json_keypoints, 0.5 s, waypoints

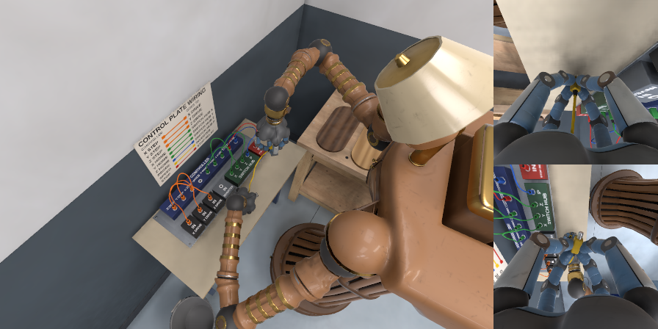R 464 -75 370, 0 -1 -100, -64 77 -1, 13, tips 0 -18 176, 15 7 175, 2 14 175, -16 -5 175. L 509 51 37, 9 -48 -87, 59 73 -35, 10, tips 0 14 177, 15 0 178, 2 -15 177, -14 0 177. Base. Camera 230 510 1221, 28 -46 -84, -86 -50 -1
{"right": {"points": [463.6, -74.3, 490.2, 474.5, -87.5, 370.3, 453.7, -62.5, 370.1], "thumb": [0.0, -18.3, 175.7], "index": [15.2, 6.8, 174.6], "middle": [2.5, 13.9, 174.7], "ring": [-15.8, -4.8, 174.9]}, "left": {"points": [498.1, 109.3, 141.2, 517.3, 62.2, 31.5, 500.0, 40.6, 41.7], "thumb": [0.0, 14.2, 177.5], "index": [14.9, 0.5, 178.1], "middle": [1.9, -14.9, 176.9], "ring": [-14.0, -0.5, 177.4]}, "base": [0.0, 0.0, 0.000]}

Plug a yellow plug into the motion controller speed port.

{"right": {"points": [469.3, -100.7, 414.9, 477.8, -89.6, 295.3, 464.9, -74.5, 297.5], "thumb": [0.0, -0.3, 164.7], "index": [-10.8, -0.2, 156.6], "middle": [0.5, -11.1, 156.7], "ring": [10.3, 0.2, 156.8]}, "left": {"points": [500.5, 116.9, 192.0, 515.8, 65.8, 84.1, 503.7, 51.5, 91.0], "thumb": [0.0, -14.1, 156.9], "index": [-27.0, 0.1, 142.3], "middle": [-0.5, 24.5, 145.6], "ring": [26.1, 0.5, 145.3]}, "base": [0.1, 0.1, 0.000]}
